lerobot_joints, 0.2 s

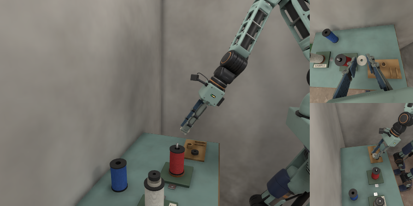R joints 40 28 59 137 72 -23 99, 490 107 159, 52 12 -84, 22 -98 0, 35. Torso joints 381. Camera 388 787 437, 31 -91 -27, -95 -32 0
{"j1.pos": 39.6, "j2.pos": 28.4, "j3.pos": 59.3, "j4.pos": 136.9, "j5.pos": 71.7, "j6.pos": -23.3, "j7.pos": 99.0, "grip.pos": 25, "t1.pos": 380.5}

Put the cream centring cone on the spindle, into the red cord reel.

{"j1.pos": 34.3, "j2.pos": 26.1, "j3.pos": 60.5, "j4.pos": 133.4, "j5.pos": 84.6, "j6.pos": -23.0, "j7.pos": 89.5, "grip.pos": 16, "t1.pos": 379.4}
